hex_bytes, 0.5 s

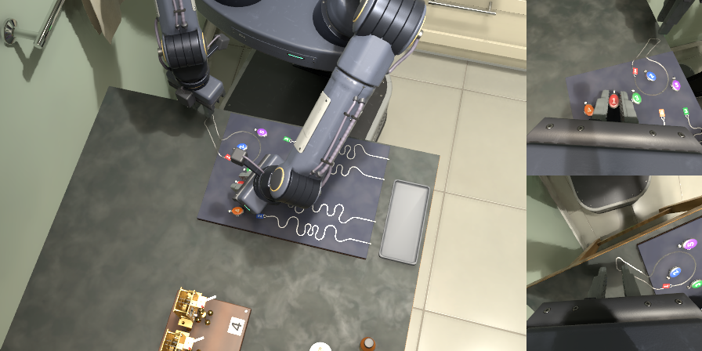R -204 1208 680, 0 100 0, 82 0 -57, 24. L -119 1201 500, -49 79 36, 59 0 81, 18. Camera 1254, -6 92 39, 100 6 0

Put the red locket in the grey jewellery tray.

803796579800800800C824869CF4528088057FFE4D
